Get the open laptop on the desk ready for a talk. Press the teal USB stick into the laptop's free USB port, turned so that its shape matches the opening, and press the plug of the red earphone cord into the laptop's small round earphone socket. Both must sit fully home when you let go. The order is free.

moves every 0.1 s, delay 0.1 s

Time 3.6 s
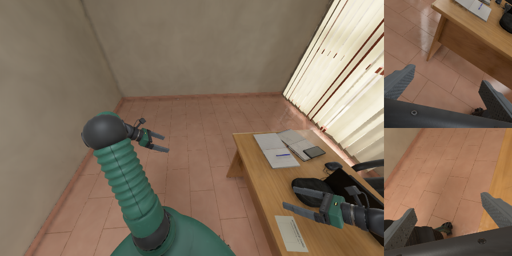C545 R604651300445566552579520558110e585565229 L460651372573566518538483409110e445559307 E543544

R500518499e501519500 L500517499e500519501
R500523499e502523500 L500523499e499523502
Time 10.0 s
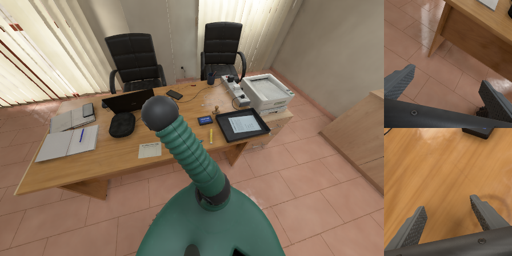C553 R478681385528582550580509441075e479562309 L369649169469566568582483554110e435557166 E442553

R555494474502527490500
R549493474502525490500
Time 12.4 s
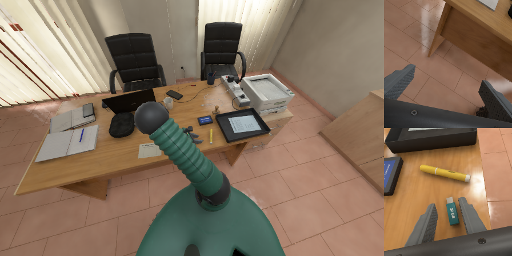C553 R513689369563571532545500411038e470571313 L369649169469566568583483554110e435557166 E442553

R506515502
R504510501
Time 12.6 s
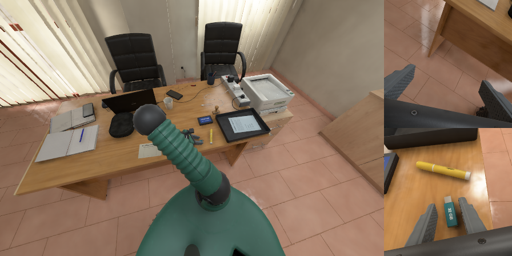C553 R514693369564570532545500411038e468574314 L369649169469566568582483554110e435557166 E442553

R501499500500500500500
hold
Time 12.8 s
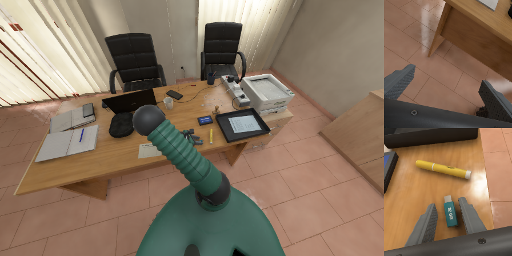C553 R514693370564570532545500411038e468574314 L369649169469566568583483554110e435557166 E442553

hold
hold
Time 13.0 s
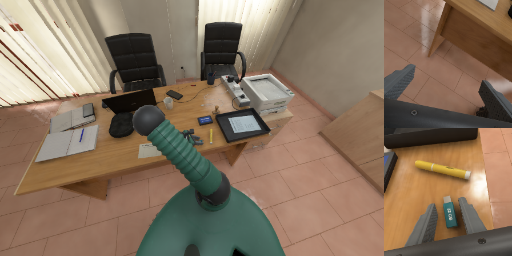C553 R514693369564570532545500411038e468574314 L369649169469566568583483554110e435557166 E442553

hold
hold
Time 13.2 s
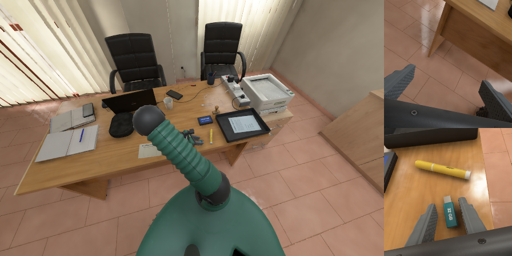C553 R514693369564570532545500411038e468574314 L369649169469566568583483554110e435557166 E442553

R501500500500500501500
R501501500
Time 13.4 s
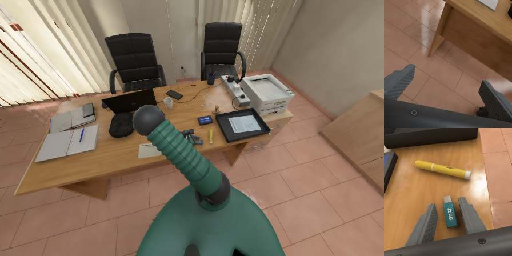C553 R514693370563570532545500411038e468574314 L369649169469566568583483554110e435557166 E442553

R501501500500499501500
hold
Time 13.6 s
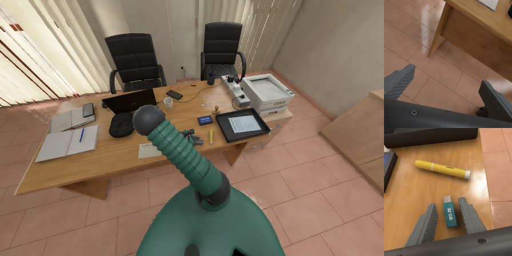C553 R514693370563571532546500411038e468574314 L369649169469566568583483554110e435557166 E442553

hold
R501501500500500500462
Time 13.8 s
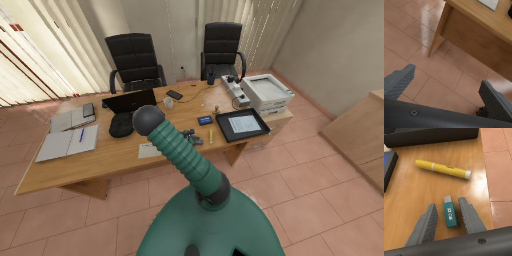C553 R514693370563571533546500411038e468574314 L369649169469566568583483554110e435557166 E442553

hold
R500501501500500501500
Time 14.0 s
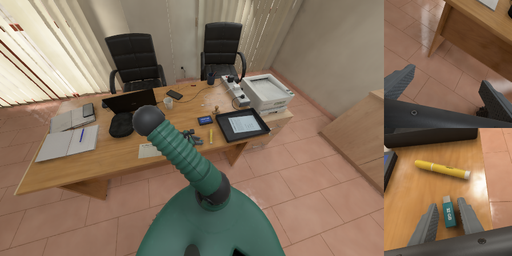C553 R514693369563570533546500411019e468574315 L369649169469566569583483554110e435557167 E442553

hold
hold
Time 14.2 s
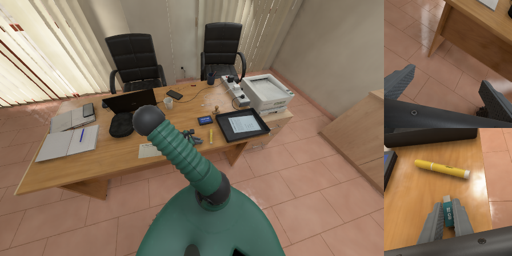C553 R514693369563571532546500411017e468574315 L369649169469566568583483554110e435557167 E442553

hold
R502489502
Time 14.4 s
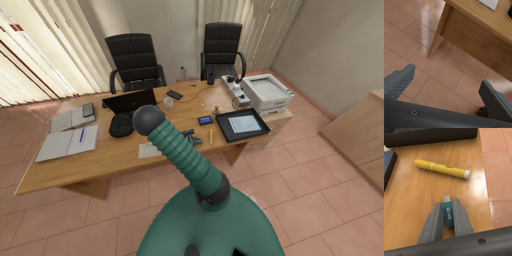C553 R514693369563571532546500411017e468574315 L369649169469566568583483554110e435557167 E442553

R501475505500498501500
R500465515499494502500
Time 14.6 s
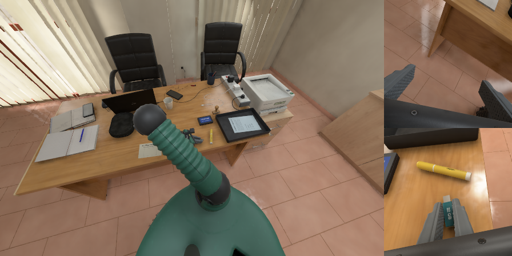C553 R514688370562571533547500412017e472569312 L369649169469566568583483554110e436557166 E442553

R499463529498489504500
R498472546498483506500
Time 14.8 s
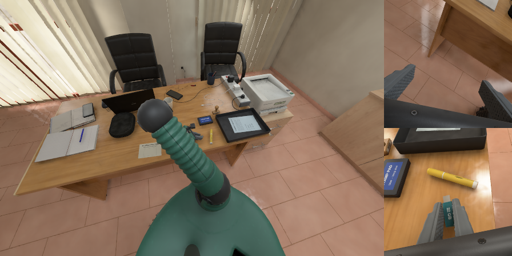C553 R513680376557574536554500416017e479563311 L369649169469566568583483554110e435557167 E442553

R496484558498478507500
R497492562498474507500
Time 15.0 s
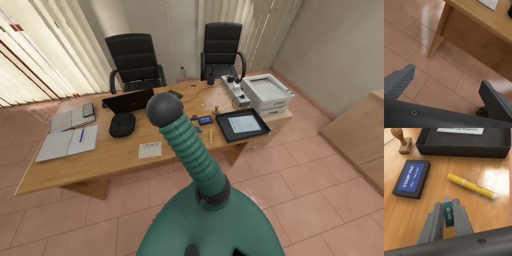C553 R512677388547577543566501425017e485560314 L369649169469566569583483554110e435557167 E442553

R499495560498472507500
R502496555500472507500
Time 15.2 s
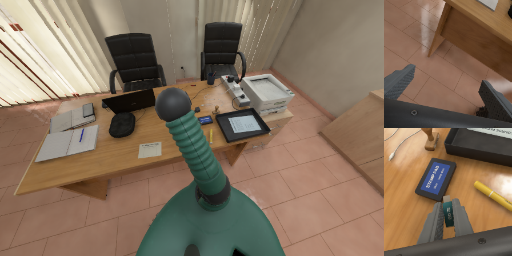C553 R512676401534580549580503439017e490560318 L369649169469566568583483554110e435557166 E442553

R505497550501472506500
R509496544501472504500
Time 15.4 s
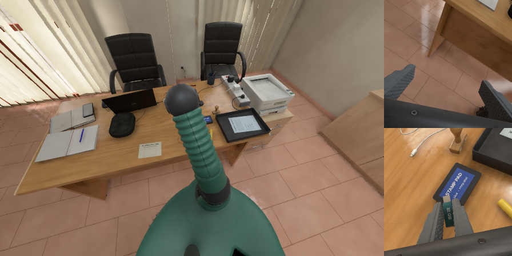C553 R513675411520581555590507457017e496561323 L369649169469566568583483554110e435557166 E442553

R513494539502472503500
R517492532503472502500
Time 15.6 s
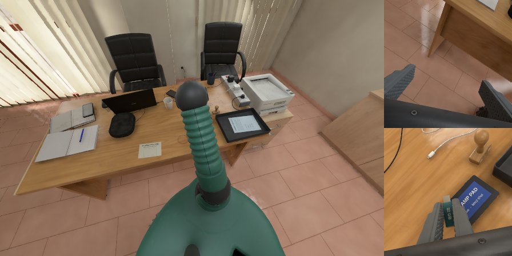C553 R515675420507581559597509476017e502562327 L369649169469566568583483554110e435557166 E442553

R520490525504472501500
R523489518504472501500
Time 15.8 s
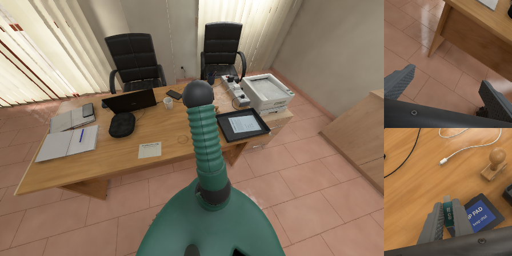C553 R519673425495579561599509496017e506564330 L369649169469566568583483554110e435557166 E442553

R528489511505472500500
R532489502505473499500
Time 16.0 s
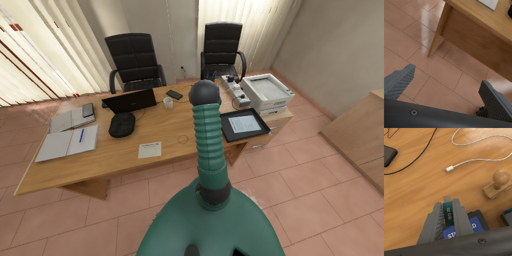C553 R525670428482577561598509517017e512566333 L369649169469566568583483554110e435557166 E442553

R534489495505474499500
R535489487505475500500
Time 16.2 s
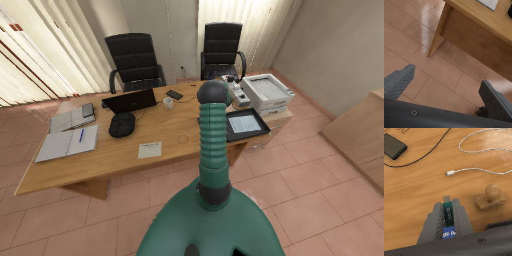C553 R532668428472575560593506536017e519567335 L369649169469566568583483554110e435557166 E442553

R534490483505477500500
R530491481505481499500
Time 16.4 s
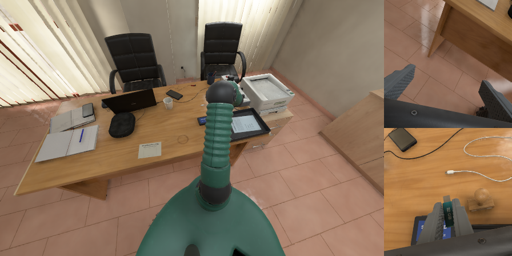C553 R539666424462573557586504552017e526569336 L369649169469566568583483554110e435557166 E442553

R526492482504484499500
R521494484503488500500
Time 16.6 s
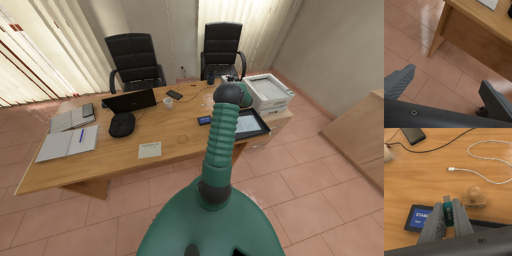C553 R545664421456572555579501562017e531570337 L369649169469566568583483554110e434557166 E442553

R516495488502491500500
R509497493501495500500
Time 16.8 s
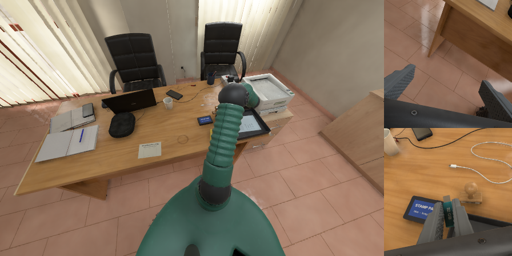C553 R549663418452571553574500567017e535571337 L369648169469566568583483554110e434557166 E442553

R503498497500498500500
hold
